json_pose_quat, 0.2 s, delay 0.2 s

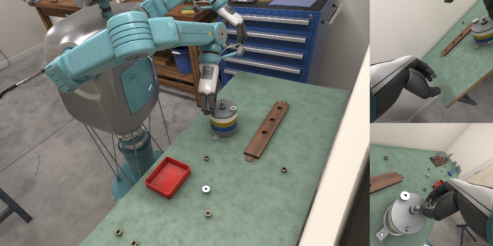R 487 -108 105, 0 0 -100, 3 -100 0, 17, tips 15 30 124, 24 63 125, 6 62 125. L 468 226 168, 0 0 -100, -97 25 0, 27, tips 15 -26 125, 23 -68 126, 6 -68 126. Base. Camera 722 -700 606, -38 66 -65, 91 39 -14
{"right": {"position": [0.487, -0.108, 0.105], "rotation": [0.002, -1.000, -0.017, 0.000], "gripper": 0.017, "thumb": [0.015, 0.030, 0.124], "index": [0.024, 0.063, 0.125], "middle": [0.006, 0.062, 0.125]}, "left": {"position": [0.468, 0.226, 0.168], "rotation": [0.001, -0.613, 0.790, 0.000], "gripper": 0.027, "thumb": [0.015, -0.026, 0.125], "index": [0.023, -0.068, 0.126], "middle": [0.006, -0.068, 0.126]}, "base": [0.000, 0.000, 0.000]}

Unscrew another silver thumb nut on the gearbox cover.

{"right": {"position": [0.487, -0.108, 0.104], "rotation": [-0.002, -0.997, 0.083, 0.002], "gripper": 0.001, "thumb": [0.016, 0.040, 0.122], "index": [0.023, 0.059, 0.124], "middle": [0.007, 0.057, 0.123]}, "left": {"rotation": [0.001, -0.613, 0.790, -0.001], "thumb": [0.015, -0.025, 0.125], "middle": [0.006, -0.067, 0.126]}}
